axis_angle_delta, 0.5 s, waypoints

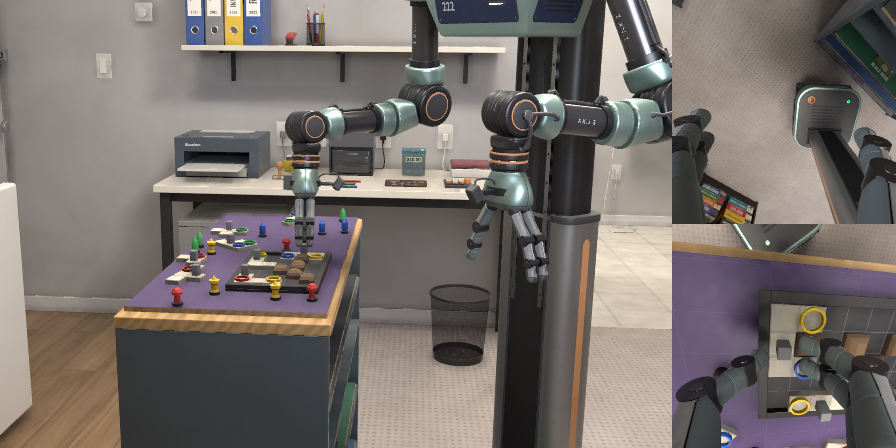R 353 -250 61, 7 9 -99, 50 86 11, 27, tips 0 -22 146, 12 21 147, -12 21 147. L 302 301 128, 0 0 -100, 0 -100 0, 126, tips 0 75 145, 12 -74 147, -12 -74 147. Base. Camera 1210 1248 464, -52 -83 -21, -85 53 1

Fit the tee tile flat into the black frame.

right position: 1.8 -19.5 1.5; rotation: -0.04 0.18 -0.98 6.7; gripper: 2.7; thumb: 0.0 -0.1 0.0; index: 0.0 0.0 0.0; middle: 0.0 0.0 0.0
left position: 0.0 -0.1 0.0; rotation: 0.29 -0.96 -0.03 0.1
base: 0.0 0.0 0.0
